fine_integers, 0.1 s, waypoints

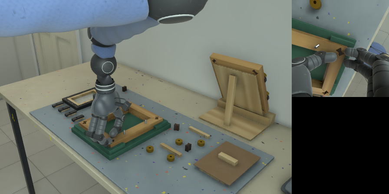R 617 -234 56, -1 -1 -100, -97 -25 1, 16, tips 0 -20 158, 15 18 160, -15 18 160. Base. Camera 154 -921 614, 61 66 -44, 73 -68 -1
61711,-23370,5586,24769,-19103,-98,1576,0,-1993,15818,1517,1850,15978,-1517,1818,15963,0,0,0

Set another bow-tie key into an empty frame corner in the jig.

62052,-23005,6586,24770,-19103,-99,1571,0,-1959,15813,1517,1923,16067,-1517,1834,15959,2,2,-2
